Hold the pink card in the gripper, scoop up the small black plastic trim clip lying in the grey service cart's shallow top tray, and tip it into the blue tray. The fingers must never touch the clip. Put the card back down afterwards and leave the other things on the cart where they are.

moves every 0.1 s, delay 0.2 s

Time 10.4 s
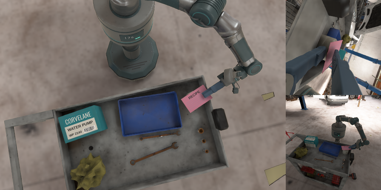C582 R579738280423537449469407480008e561661355

hold
hold
R499501501501500499500
hold
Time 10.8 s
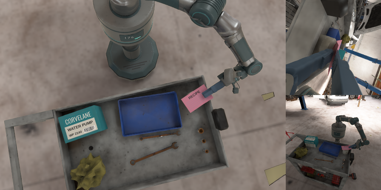C582 R579737280422536449469407480002e561661355

hold
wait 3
R499497502
R499492502
R497486501
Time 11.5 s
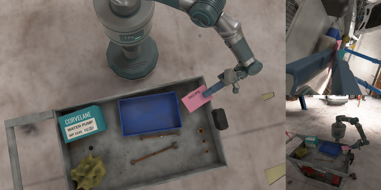C582 R579737280422537449469407480002e561661355

R493480498500501499500
R483480492500503499500
R474484487500504499500
R464490480501505499500
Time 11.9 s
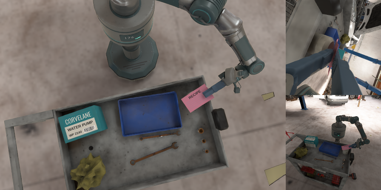C582 R578731279423538449468408480002e558654354

R458494477501505499500
R455497475501505499500
R455498475501505498500
R454498474501506498500
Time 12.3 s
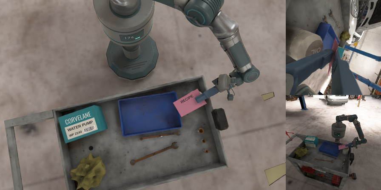C582 R562728270420540456465408481002e550648347

R454497474501506498500
R455497475501506497500
R455497475501505496500
R455498475501505496500
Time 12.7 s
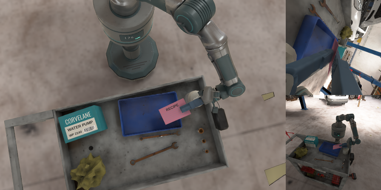C582 R543727258417543464460410483002e540645338

R455498475501505496500
R455498474501506496500
R455498474501506495500
R455498475501505495500
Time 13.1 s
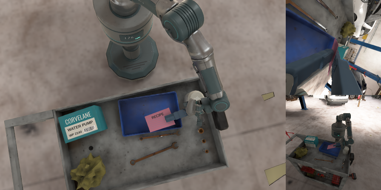C582 R524727247418549471454413484002e529644330

R455498475501505494500
R455499476501505494500
R455501476502505494500
R455506479501504494500
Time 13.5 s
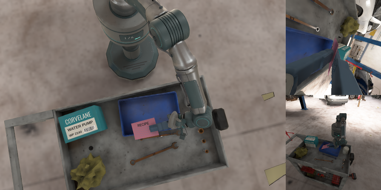C582 R505727235420556480445417487002e518645322

R455511481501504493500
R456514483501504493500
R456518485501504493500
R458520487500503494500
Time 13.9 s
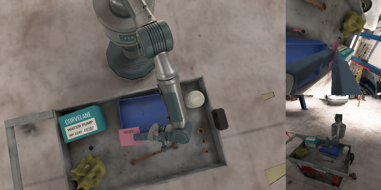C582 R486731226425564487437423489002e506649315

R462520489500502495500
R466519491500501496500
R470520493
R476520495500499499500
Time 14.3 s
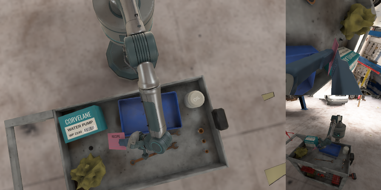C582 R469740220430571491430429492002e496655310

R482520497500499499500
R489517499
R495515500
R499510501
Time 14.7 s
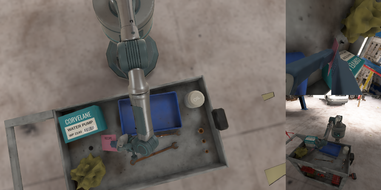C582 R459749217432572491428431491002e491661308

R500506502
hold
hold
hold
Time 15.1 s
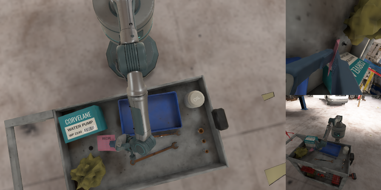C582 R459754217431572491428431491002e491663307

hold
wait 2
R502499502
R503499502
hold
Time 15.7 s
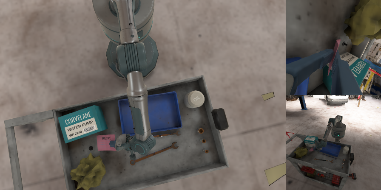C582 R459754217432572491428431491002e491663307

hold
hold
R496498497500502499500
R491497493500504498500
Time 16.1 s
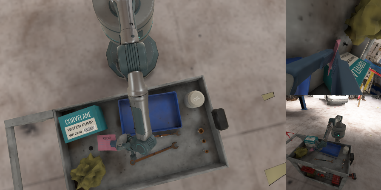C582 R459754217432572491428431491002e491663307

R485497491500505497500
R480496492500504497500
R476495497500500497500
R476495503500495497500
